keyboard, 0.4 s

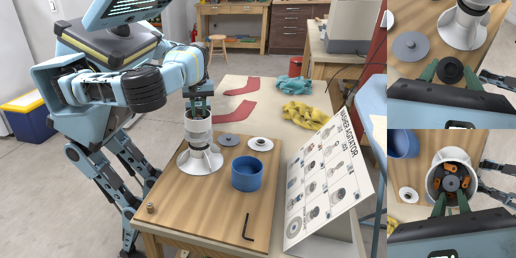R -3 465 894, 0 100 -1, -100 0 -5, 27. L 0 619 1042, 7 71 -70, -100 0 -10, 62. Camera 1443, -3 51 86, 100 5 0

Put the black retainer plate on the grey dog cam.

R> a2 r36 s4 q8 L> a2 s10 q3
